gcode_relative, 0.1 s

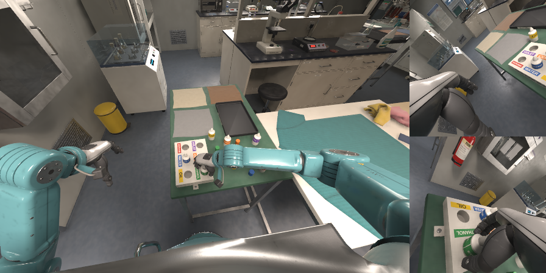R 403 -48 852, 0 0 -100, 69 73 0, 51, tips 15 14 125, 21 80 126, 4 80 125. L 379 254 1020, 0 0 -100, -100 0 0, 96, tips 15 12 123, 21 -106 124, 4 -106 125. Base. Head -8 50. Camera 123 -11 1427, 64 -9 -77, -14 -99 0

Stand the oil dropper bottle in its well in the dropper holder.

T1 G91 G1 X0.0 Y0.0 Z0.0 A0.0 B0.0 C0.0 S55.1
